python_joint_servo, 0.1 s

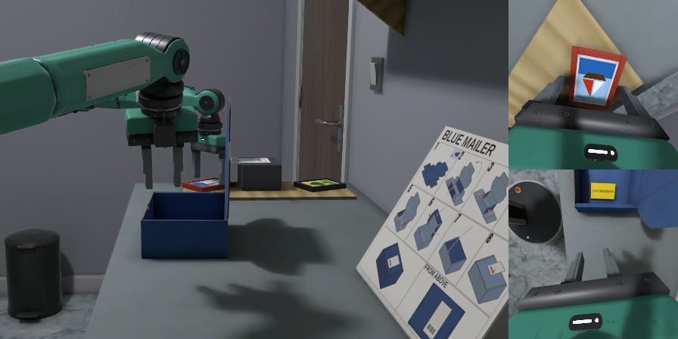R joints 99 52 -87 104 -74 87 -45, 570 -219 1035, 1 25 -97, 99 14 5, 36. L joints 88 55 -90 71 90 -88 53, 680 478 899, -1 0 -100, -59 80 0, 103. Torso joints 574. Base. Camera 596 -1291 1255, 12 98 -19, 99 -11 2
right.servo_j([1.734, 0.906, -1.511, 1.822, -1.285, 1.514, -0.778])
right.gripper.move(0.036)
left.servo_j([1.534, 0.955, -1.577, 1.247, 1.563, -1.531, 0.929])
left.gripper.move(0.103)
torso.move(0.574)
base.move(0.000, 0.000, 0.000)

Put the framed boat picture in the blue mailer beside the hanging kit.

left.servo_j([1.512, 0.954, -1.577, 1.244, 1.556, -1.510, 0.927])
